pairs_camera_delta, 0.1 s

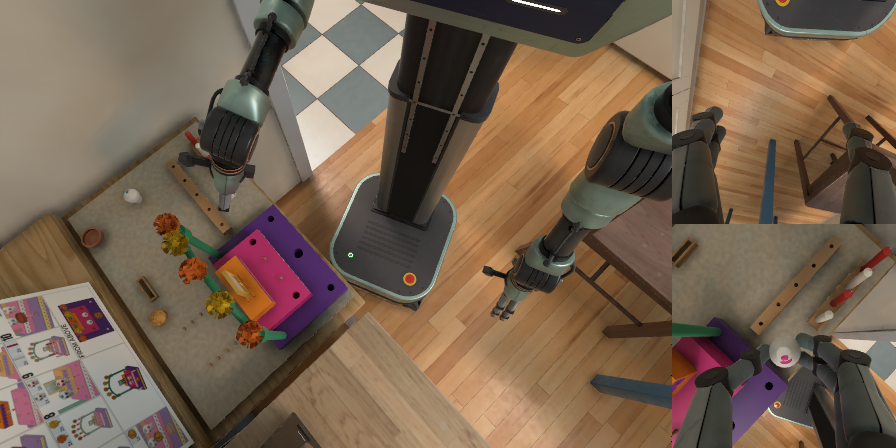R -228 -71 752, -30 25 92, 5 -96 28, 26, tips 0 -22 146, 12 21 147, -12 21 147. L 445 167 933, 19 31 93, 40 -89 21, 126, tips 0 75 145, 12 -74 147, -12 -74 147. Base. Camera 1592, -7 -30 -95

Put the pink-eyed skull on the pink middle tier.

R: position x=+0 y=+0 z=+0 rotation rx=-0.1 ry=+0.0 rz=+0.0 grip=-15 thumb thumb_x=+0 thumb_y=+7 thumb_z=-2 index index_x=+0 index_y=-6 index_z=-2 middle middle_x=+0 middle_y=-6 middle_z=-2 | L: position x=+0 y=+0 z=+0 rotation rx=-0.1 ry=+0.0 rz=+0.0 | base forward=-12 left=-4 turn_left=+6.6
